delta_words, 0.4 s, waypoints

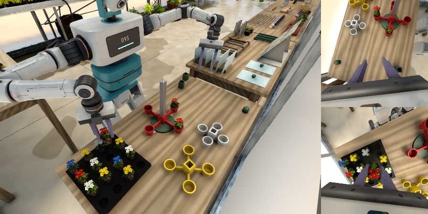R -235 570 416, 1 100 0, 95 0 30, 42. L 274 510 870, -12 94 -32, -94 0 34, 58. Base. Camera 749, 0 69 72, 100 0 0

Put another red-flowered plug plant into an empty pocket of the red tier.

R right 68 down 15 away 126 cw 18 close 1 L right 0 B500500500
